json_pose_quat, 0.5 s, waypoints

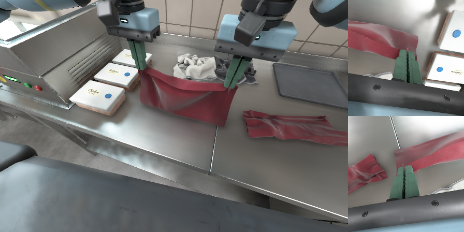R 460 -70 194, -2 1 -100, 15 99 0, 2. L 490 168 191, -3 0 -100, 16 99 0, 2. Base. Head 12 54. Camera 195 14 393, 57 12 -81, 20 -98 0
{"right": {"position": [0.460, -0.070, 0.194], "rotation": [0.013, -0.075, -0.997, -0.003], "gripper": 0.002}, "left": {"position": [0.490, 0.168, 0.191], "rotation": [0.016, -0.082, -0.996, 0.000], "gripper": 0.002}, "base": [0.000, 0.000, 0.000], "head": [0.202, 0.950]}

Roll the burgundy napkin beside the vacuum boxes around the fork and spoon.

{"right": {"position": [0.543, -0.081, 0.172], "rotation": [0.046, -0.075, -0.996, -0.010], "gripper": 0.000}, "left": {"position": [0.571, 0.156, 0.170], "rotation": [0.048, -0.082, -0.995, -0.001], "gripper": 0.001}}
